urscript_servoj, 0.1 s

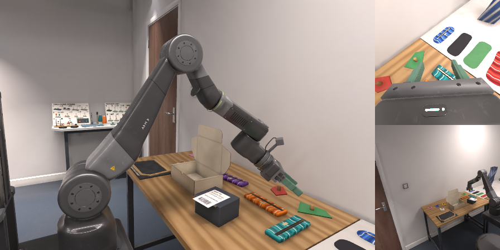R joints 7 43 78 113 -32 87, 694 -166 932, 56 -57 -61, -70 -71 2, 70. Torso joints 414. Base. Camera 22 -594 1250, 49 86 -16, 87 -49 2
servoj([0.1263, 0.7421, 1.3553, 1.9719, -0.5664, 1.5217])
rq_move(93)
set_torso([0.414])
set_base([0.000, 0.000, 0.0000])

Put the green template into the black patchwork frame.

servoj([0.0743, 0.8860, 1.1511, 2.0639, -0.7419, 1.5219])
